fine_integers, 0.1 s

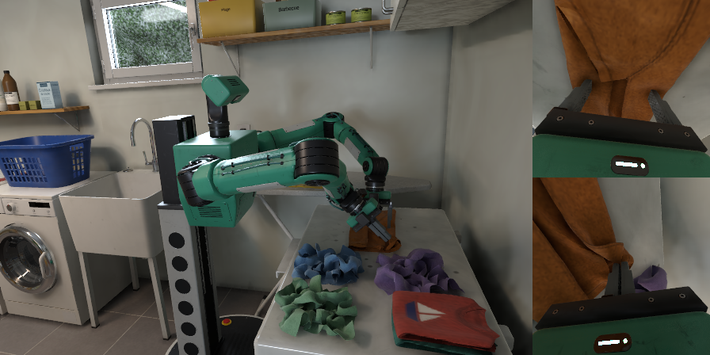R 618 -82 41, 70 -10 -70, 69 -12 71, 2. L 587 74 18, -3 -25 -97, 99 -12 0, 95. Base. Camera 531 -1210 551, -24 93 -26, 97 24 -6
61843,-8198,4107,18834,15895,6785,178,58746,7437,1819,22095,19667,-2846,9456,0,0,0

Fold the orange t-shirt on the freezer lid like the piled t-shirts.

61651,-8463,4112,18822,15891,6778,254,58701,7418,1662,22094,19696,-2863,9455,-12,10,-1
